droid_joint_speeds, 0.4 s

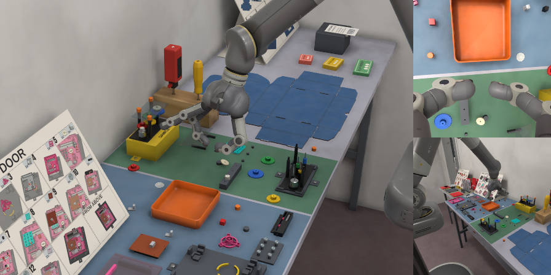R joints 8 25 9 111 11 41 -28, 610 75 135, 18 28 -94, 98 -2 18, 16, tips 0 -21 158, 30 124 157, 0 18 160, -30 124 157. Torso joints 733. Base. Camera -36 1360 1002, 39 -77 -50, -89 -46 1

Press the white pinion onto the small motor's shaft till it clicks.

[-0.14, 0.05, -0.11, -0.11, -0.57, 0.28, 0.48, 0.90, 0.000, 0.000, 0.000, 0.000, 0.000, 0.000, 0.000, 0.000, 0.000, 0.000, 0.000, 0.000, -0.001, 0.000, 0.000, 0.000]
